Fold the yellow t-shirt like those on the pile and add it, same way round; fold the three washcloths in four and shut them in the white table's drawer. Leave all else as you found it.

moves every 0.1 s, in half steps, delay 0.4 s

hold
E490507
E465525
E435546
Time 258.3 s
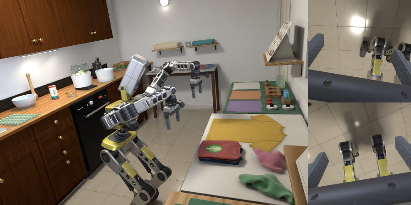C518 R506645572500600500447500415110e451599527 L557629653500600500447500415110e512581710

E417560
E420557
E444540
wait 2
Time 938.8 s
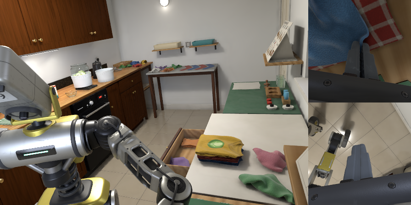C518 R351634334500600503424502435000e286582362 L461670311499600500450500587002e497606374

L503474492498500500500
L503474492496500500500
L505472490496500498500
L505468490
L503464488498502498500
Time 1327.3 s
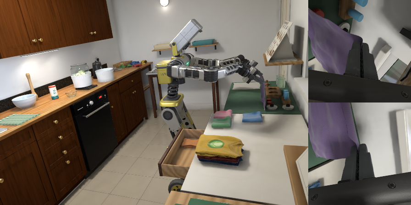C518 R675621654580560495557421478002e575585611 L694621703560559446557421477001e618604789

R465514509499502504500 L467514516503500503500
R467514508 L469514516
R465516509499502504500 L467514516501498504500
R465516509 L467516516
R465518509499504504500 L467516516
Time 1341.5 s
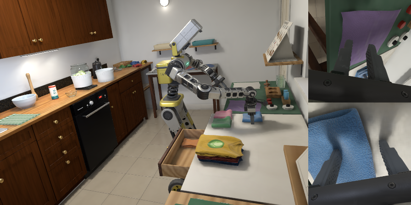C518 R639673611511598515465518408062e562610607 L630651730550573454571435473023e588604825

hold
R501502502500502500494
R501504504501502498500
R502504506501500498494
R504504507504500499500
R504504507504500499495
R502504508506500498500
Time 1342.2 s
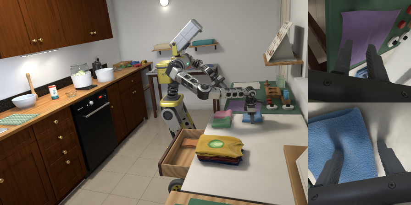C518 R639673611511598515464518408056e562610607 L630651730550573454571435473023e588604825

R502504508506500498494
R502504508506500498500
R502504508508500498494
R502504508508500498500
R502504508506500498493
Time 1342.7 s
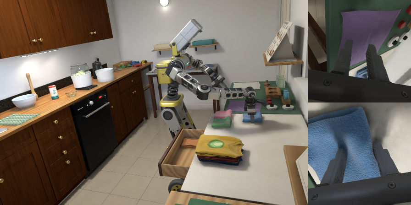C518 R640673612514597519464523409039e561610607 L630651730550573454571435473023e588604825

R503502510504500499500
R503502510504500499494
R503502510504500499500
R502504506502500499493
hold
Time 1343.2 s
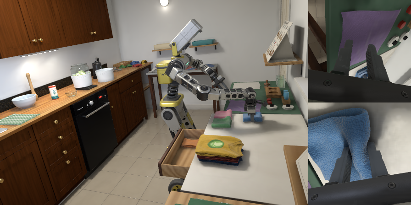C518 R641673614516596524465528411027e561611607 L630651730550573454571435473023e588604825

R501504502
hold
R501504502500500500491
R501504502500500500491
R500506500500500500494
R500506500501500502494
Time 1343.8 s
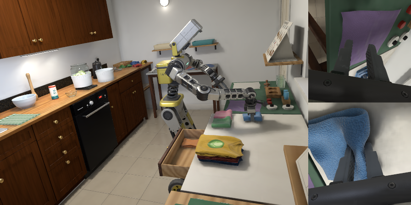C518 R641672615516595526465530411018e561611608 L630651730550573454571435473023e588604825

R498508501501500502495
R500506500500500500495
R499506498500500500495
hold
hold
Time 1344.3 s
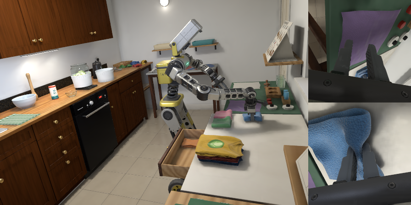C518 R641672615516595527465531411010e561611608 L630651730550573454571435473023e588604825

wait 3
R498498501496500501500
R499490502495500504500
R501482504495500504500
R502478506494500502500
R502474508494500502500
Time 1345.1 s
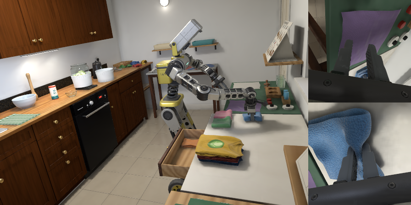C518 R641672615517595527465531412010e561611608 L630651730550573454571435473023e588604825

R503470510495500504500
R504466513495504504500
R503464516493508504500
R503460516490508503500
R501458516490510503500
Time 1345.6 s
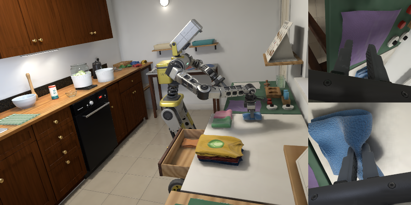C518 R641668616515596522465526410010e561609607 L630651730550573454571435473023e588604825

R495456512493514504500
R491452505494518506500
R484448501494522506500
R475448499494526506500
R470454497495528506500
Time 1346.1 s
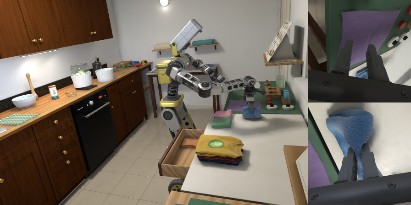C518 R642658620513598515459519411010e563606606 L630651730550573454571435473023e588604825

R467460495497526505500
R466464492499526504500e482486481
R464468486499526504500e477484478
R463472482501524504500
R463474480501522504500
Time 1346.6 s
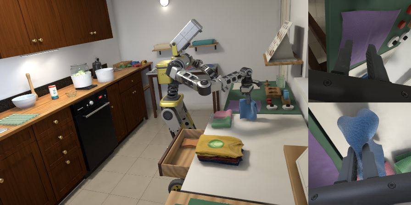C518 R637643621510599506439511421009e562602603 L630651730550573454571435473023e588604825

R460478479501520504500
R461480476501520502500
R463484476501518502500
R465488475501516502500
R468490478501516502500
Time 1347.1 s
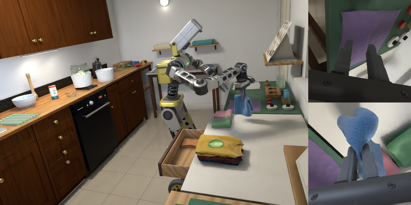C518 R627635617508600504423508437009e555599598 L630651730550573454571435473023e588604825

R471492480501514502500
R475494480501512502500
R475496480501512502500
R476498482499510502500
R481498485499508502500
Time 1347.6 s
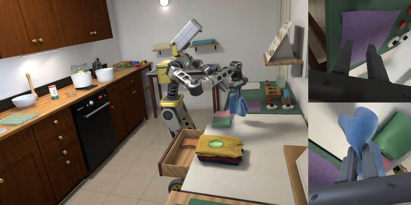C518 R618631612507600503414508449009e546597593 L630651730550573454571435473023e588604825

R489498491500506500500
hold
hold
hold
hold
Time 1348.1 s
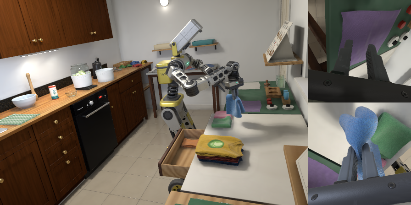C518 R611629606506600502409506459009e540596590 L630651730550573454571435473023e588604825

hold
hold
hold
hold
hold
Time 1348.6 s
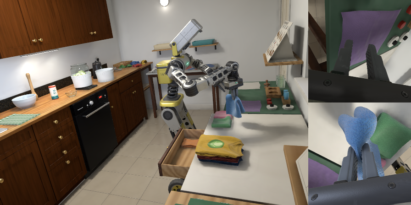C518 R610629606506600502409506460009e539596590 L630651730550573454571435473023e588604825

B500500492
B500500477
R497500499 B500500460
R497500497 L499500498 B500500447
B500500438
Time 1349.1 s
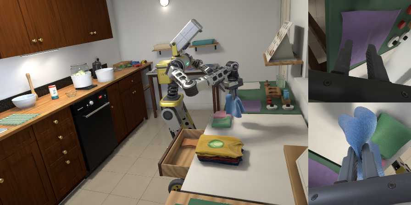C518 R610629606506600502409506460009e539596590 L630651730550573454571435473023e588604825

L499500498 B500500434
B500500435
B500500443
B500500455
B500500470
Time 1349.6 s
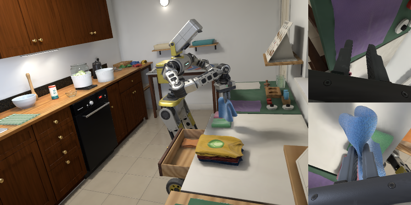C518 R591629594506600501404506474009e519596589 L631651713542573447566435462023e604604814

L501500502 B500500486
R503500500
hold
L501500502
hold
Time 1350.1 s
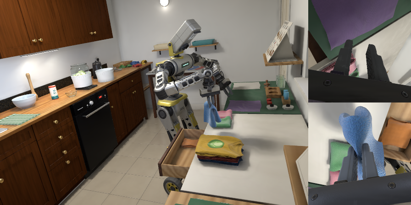C518 R566629583507600500400507493009e495596592 L628651692531574440557435450023e622605796

hold
hold
hold
hold
hold
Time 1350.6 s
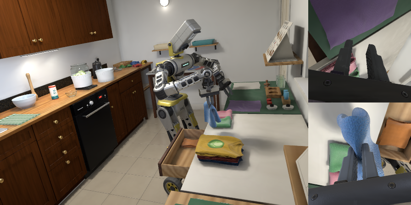C518 R566629583506600500400506494009e495596592 L628651692531573439557435450023e622604796

hold
hold
hold
hold
hold
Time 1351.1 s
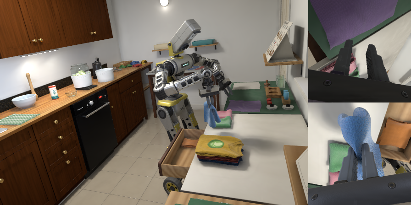C518 R566629583506600500400506494009e494596592 L628651692531573439557435450023e622604796

hold
hold
hold
hold
hold
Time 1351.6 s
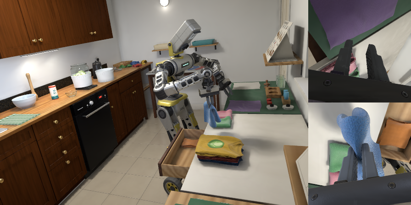C518 R566629583506600500400506494009e494596592 L628651692531573439557435450023e622604796

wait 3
R489500499500504500500
R477500500
R472500499500506500500
R470502497502506499500
R469500496502506499500
R466500496500506500500
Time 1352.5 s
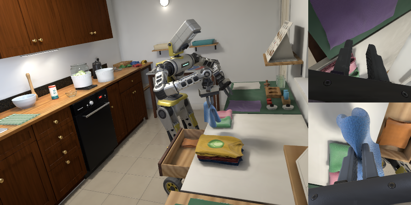C518 R565629583506600500400506495009e494596592 L628651692530573439557435450023e622604796

R462502494500508500500
R461502492500508497500
R458504492500510497500
R456504488502510499500
R455504484502510499500
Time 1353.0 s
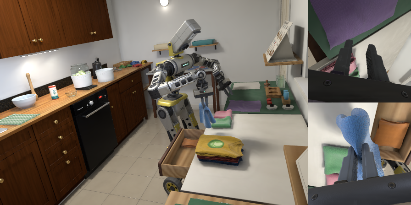C518 R557629582507600500400507499009e485594593 L628651692530573439557435450023e622604796

R454504482499510498500
R453506478499512498500
R455508474500514497500
R460510468500514497500
R462510464500512497500
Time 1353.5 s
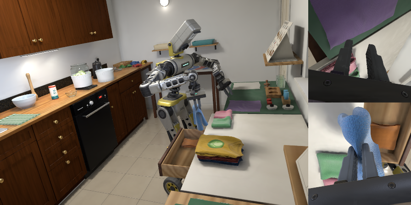C518 R545631579509600500401509507009e472590596 L628651692530573439557435450023e622604796

R464514457500512497500
R462518451499512496500
R463524445498512497500
R465526444498512497500
R470528447500512497500
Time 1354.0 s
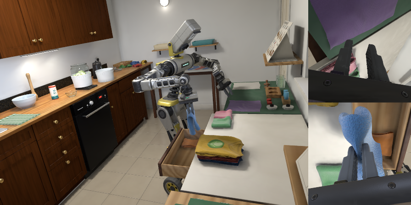C518 R534633571511599498402511517009e461582601 L628651692530573439557435450023e622604796

R472530451500510497500
R479532456498510497500
R484534462498510497500
R488534469498506497500
R489536473498504497500
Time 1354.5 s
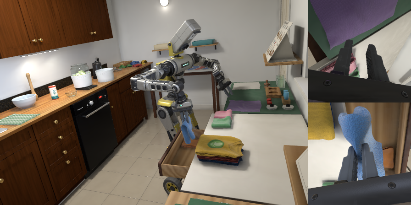C518 R524639557514599496405514527009e459580602 L628651692531573439557435450023e622604796

R492538476498504497500
R495536476
R497534480500504497500
R497534482500504497500
R496532485499504498500
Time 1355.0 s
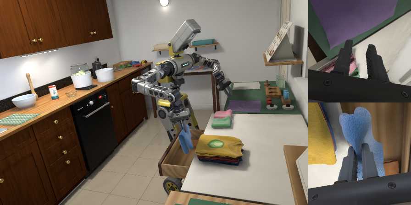C518 R519649548516599494407517533009e460583601 L628651692531573439557435450023e622604796

R500530487498504497500
R501528489
R500528490
R498526491499502498500
R502522493
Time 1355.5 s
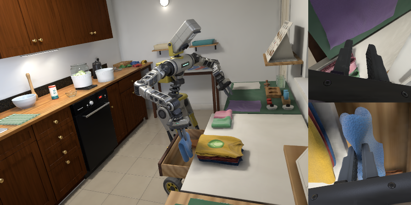C518 R518658542518598494408519535009e463588600 L628651692531573439557435450023e622604796

R502512496
R502504499
hold
hold
hold
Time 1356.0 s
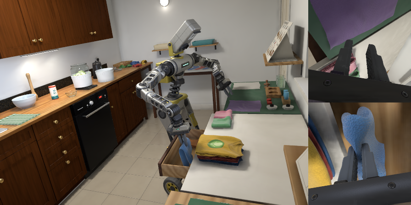C518 R518666540519598492409521536009e466592599 L628651692531573439557435450023e622604796

hold
hold
hold
hold
hold
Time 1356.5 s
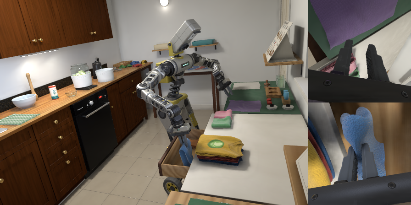C518 R518666540519598492409521536009e466593599 L628651692531573439557435450023e622604796

hold
hold
hold
hold
hold
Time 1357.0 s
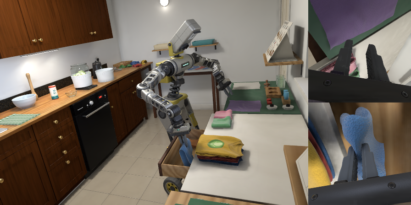C518 R518666540519598492409521536009e466592599 L628651692531573439557435450023e622604796

hold
hold
hold
R500500503500498497500
R499500506499492498500
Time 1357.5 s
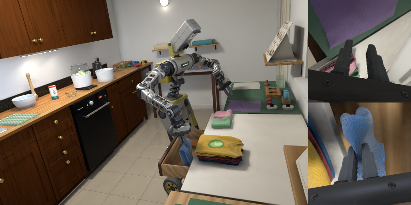C518 R518666540519598492409521536009e466592599 L628651692531573439557435450023e622604796

R498500507500490500500
R499500508500490500500
R499500508500488500500
R499500511500486500500
R499500511500486500500
R499500511499484498500
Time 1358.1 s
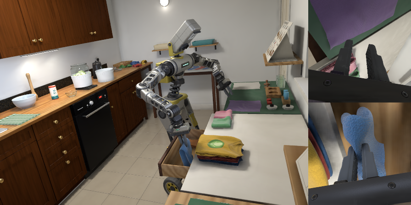C518 R518666540520598493408521532009e466592600 L628651692531573439557435450023e622604796

R500500513499482498500
R498500514500480500500
R497500515500478500500
R497500515500478500500
R499500516500476500500
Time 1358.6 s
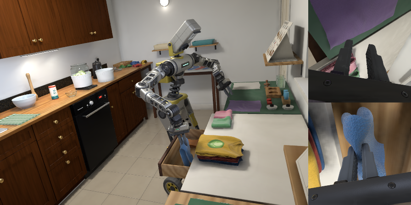C518 R518666543520598495404521519009e464591600 L628651692531573439557435450023e622604796

R501500517498474501500
R499502518498472501500
R497502520500472500500
R500502520500470500500
R503500520498470501500
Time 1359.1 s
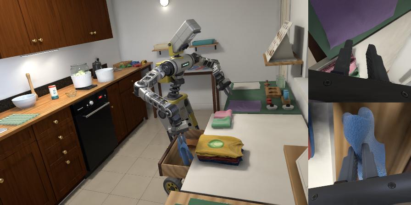C518 R517666548521598499402521500009e462589601 L628651692531573439557435450023e622604796

R503500520498470501500
R502502519500468500500
R503502520500468500500
R503502520498468501500
R503502520498468501500
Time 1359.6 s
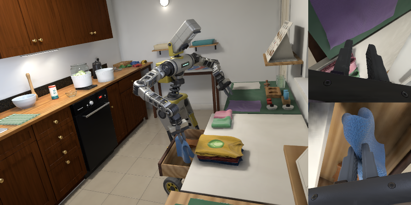C518 R517667552520598503405520476009e461588601 L628651692531573439557435450023e622604796

R503504520500470500500
R503504518500470500500
R503504518500470500500
R506504518499472498500
R505504516499474498500
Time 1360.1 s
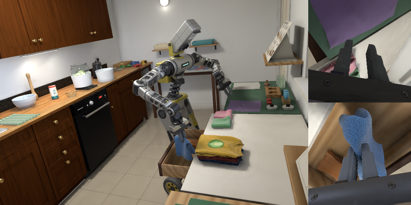C518 R518667558517598508417519448009e461587601 L628651692531573439557435450023e622604796

R504502515498476501500
R504504515498476501500
R504504512500478500500
R504504512500480500500
R503502510499482498500
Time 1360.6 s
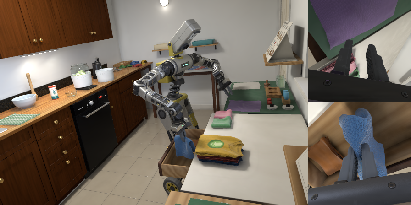C518 R519668563515598512433519428009e461588601 L628651692531573439557435450023e622604796

R503502510499484498500
R502502509500484500500
R502504509500484500500
R503502508498486501500
R503502508498488501500
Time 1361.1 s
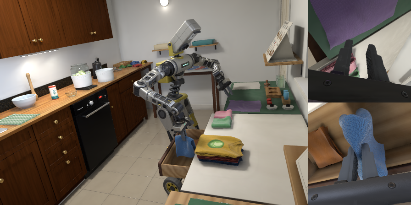C518 R520669566513598514447518417009e461589601 L628651692531573439557435450023e622604796

R503502508500488500500
R502502506500490500500
R502502503500494500500
R501500502
hold
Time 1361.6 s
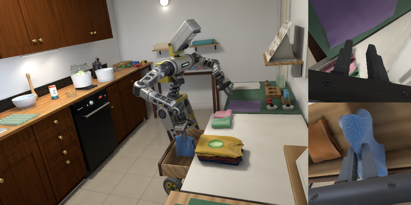C518 R521670569511598514458518411009e462589601 L628651692531573439557435450023e622604796

hold
hold
hold
R498504497
R498510494502498499500
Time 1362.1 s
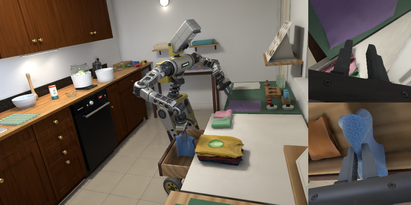C518 R522670570510598515463518409009e462590601 L628651692531573439557435450023e622604796

R498514494e508504497
R497514492502498499500e508504497
R497514490502498499500e508506497
R493516488503498498500e508508497
R494512482503498498500e509514498
R493512480504498499500
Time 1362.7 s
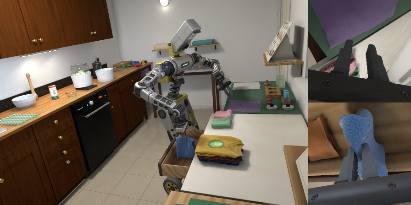C518 R521673568510598516464519409009e463591601 L628651692531573439557435450023e622604796

R490512477506498498500
R489510473506498498500
R488510469506500498500
R488512469506500498500
R490514470505500496500
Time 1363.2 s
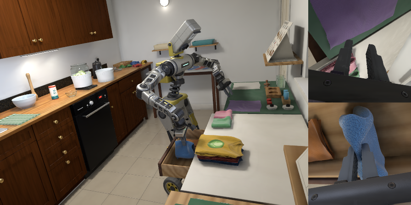C518 R519676564511597520465522409009e465594600 L628651692531573439557435450023e622604796

R491514472505498496500
R491514474506498498500
R490514477504500499500
R491514479504500499500
R494512482
